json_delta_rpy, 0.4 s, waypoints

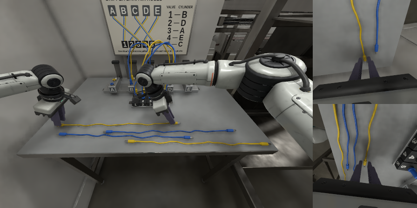R 477 -76 40, 0 -42 -91, 100 2 -1, 21. L 465 466 40, -1 42 -91, -100 -2 0, 21. Base. Head 0 43. Camera 153 0 444, 73 0 -68, 0 -100 0

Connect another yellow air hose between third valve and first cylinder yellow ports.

{"right": {"position": {"x": 0.0, "y": -11.5, "z": -21.7}, "rotation": {"roll": -0.2, "pitch": 0.2, "yaw": 0.0}}, "left": {"position": {"x": 0.8, "y": 11.7, "z": -22.0}, "rotation": {"roll": 0.0, "pitch": -0.2, "yaw": -0.1}}, "base": {"forward": 0.1, "left": 0.0, "turn_left": 0.0}}
